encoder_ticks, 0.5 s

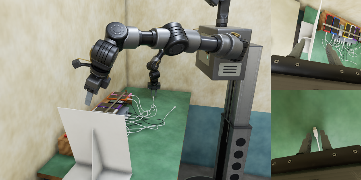R joints 72 61 -123 91 -51 -24 -147, 378 -565 34, -1 -31 -95, -100 3 0, 26. L joints 106 32 -142 21 -53 68 91, 711 516 424, 33 -36 -87, -27 -92 28, 60. Torso joints 921. Base. Camera 543 1330 732, 0 -94 -33, -100 0 0
2867,2737,647,3080,1469,1770,381,26,3252,2410,434,2285,1449,2822,3085,60,921,0,0,2048

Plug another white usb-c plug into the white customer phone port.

2838,2720,646,3046,1501,1779,365,26,3251,2410,432,2285,1451,2823,3086,60,921,0,0,2048
